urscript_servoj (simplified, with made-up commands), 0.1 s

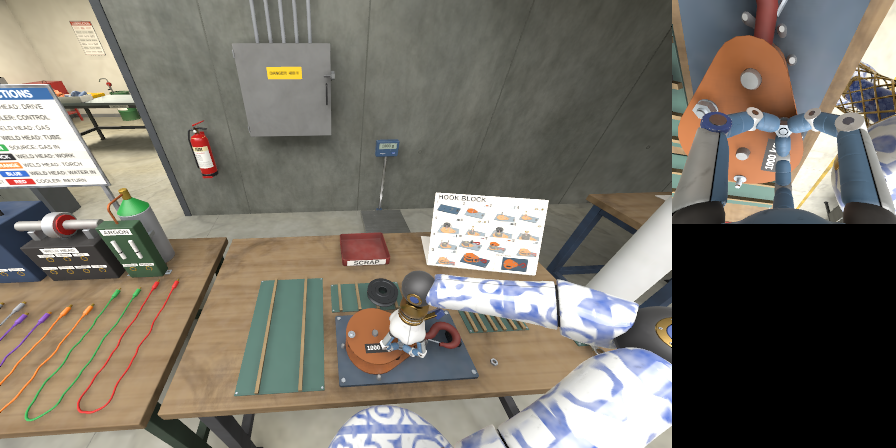R joints 74 58 87 137 -69 65 -110, 366 -30 69, 1 0 -100, -98 21 -1, 12, tips 0 -14 132, 11 7 132, -14 7 132. Torso joints 578. Base. Camera 27 151 745, 80 0 -60, -1 -100 0
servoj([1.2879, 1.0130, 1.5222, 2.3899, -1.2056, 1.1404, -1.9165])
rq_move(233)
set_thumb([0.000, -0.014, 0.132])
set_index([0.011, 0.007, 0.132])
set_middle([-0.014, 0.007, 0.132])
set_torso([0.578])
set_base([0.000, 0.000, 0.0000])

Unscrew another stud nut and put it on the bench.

servoj([1.2861, 1.0136, 1.5205, 2.3892, -1.2068, 1.1402, -1.9161])
rq_move(255)
set_thumb([0.000, -0.009, 0.130])
set_index([0.005, 0.001, 0.127])
set_middle([-0.004, 0.003, 0.126])
set_base([0.000, 0.000, 0.0002])
